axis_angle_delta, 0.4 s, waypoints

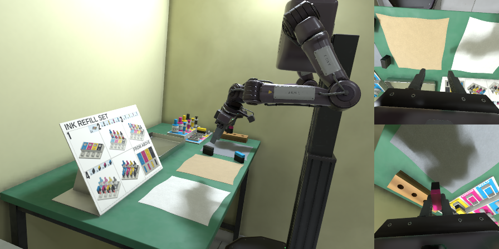R 351 -275 97, 22 -21 -95, 68 73 0, 19. L 319 252 171, 34 -3 -94, 8 100 0, 55. Base. Camera 106 1344 499, 29 -93 -25, -94 -32 9

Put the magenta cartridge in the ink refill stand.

right position: 7.7 2.7 -0.2; rotation: 0.00 0.00 1.00 26.5; gripper: 1.4
left position: 0.0 0.0 0.0
base: 0.0 0.0 0.0
